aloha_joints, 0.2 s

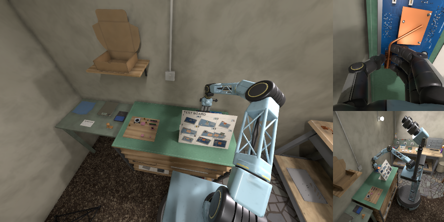R joints 17 66 38 74 -45 54 -159, 879 53 884, 1 0 -100, -99 -15 -1, 13, tips 0 -19 175, 30 12 178, 0 17 177, -30 15 178. Torso joints 591. Base. Head 15 48. Camera 17 224 1741, 65 17 -74, 26 -97 0
[0.302, 1.158, 0.670, 1.285, -0.780, 0.947, -2.772, 0.08, 0.000, -0.019, 0.175, 0.030, 0.012, 0.178, 0.000, 0.017, 0.177, -0.030, 0.015, 0.178, 0.591, 0.000, 0.000, 0.000, 0.260, 0.836]

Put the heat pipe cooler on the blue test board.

[0.300, 1.160, 0.669, 1.284, -0.781, 0.947, -2.772, 0.00, 0.000, -0.008, 0.171, 0.030, 0.005, 0.175, 0.000, 0.010, 0.174, -0.030, 0.007, 0.175, 0.591, 0.000, 0.000, 0.000, 0.260, 0.836]
